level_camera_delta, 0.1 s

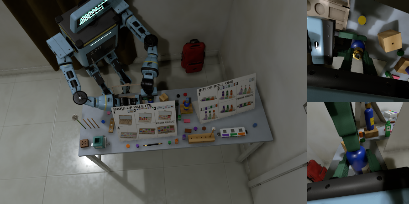R -125 1537 799, 97 21 13, 13 0 -99, 41. L -130 1486 796, 0 100 0, 99 0 11, 24. Base. Camera 1605, -6 89 46, 100 7 0

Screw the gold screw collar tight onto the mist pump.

R501500499500500501490 L500502501501500500515 B500500500
